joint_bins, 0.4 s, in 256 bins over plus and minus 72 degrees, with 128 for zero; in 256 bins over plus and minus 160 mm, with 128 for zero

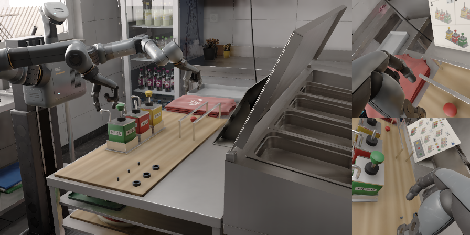R joints 84 98 -69 110 122 -63 -24, 546 -288 241, -1 -3 -100, 59 81 -3, 28, tips 16 16 124, 26 77 125, 6 44 75, -13 40 67. L joints 85 68 -79 101 64 -101 109, 637 303 188, -3 5 -100, -47 -88 -3, 30, tips 17 -14 124, 26 -78 125, 6 -44 75, -13 -40 67. Torso joints 633. Base. Camera 1389 -1451 649, -41 86 -31, 90 43 -2

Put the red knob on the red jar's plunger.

128 128 128 128 128 128 128 74 128 128 128 128 128 128 128 128 128 128 128 128 117 115 122 117 126 126 156 80 128 128 128 128 128 128 128 128 128 128 128 128 129 128 128 128
